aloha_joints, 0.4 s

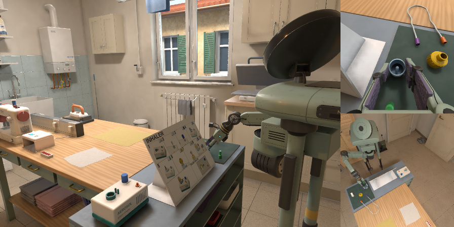R joints 100 103 -87 124 -72 46 -9, 678 -163 860, 55 31 -77, 50 -87 0, 39. Torso joints 573. Base. Camera -123 808 1382, 73 -64 -24, -66 -75 -3
[1.746, 1.794, -1.520, 2.158, -1.262, 0.809, -0.158, 0.32, 0.573, 0.000, 0.000, 0.000]

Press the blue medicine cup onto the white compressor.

[1.750, 1.810, -1.474, 2.147, -1.219, 0.842, -0.163, 0.00, 0.573, 0.000, 0.000, 0.000]
